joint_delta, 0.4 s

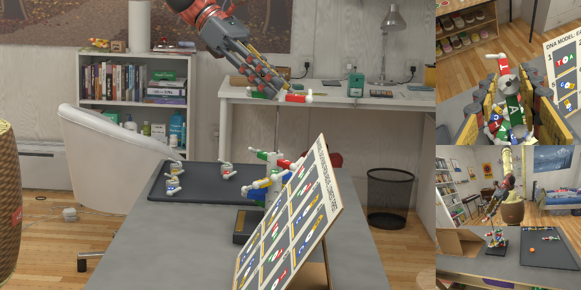R joints -10 -10 62 77 96 -31 108, 732 -22 311, 71 -40 -58, -48 -87 1, 30. Torso joints 287. Camera 696 -1428 527, -5 97 -24, 100 6 3

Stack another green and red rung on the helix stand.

R500502522490477502527471
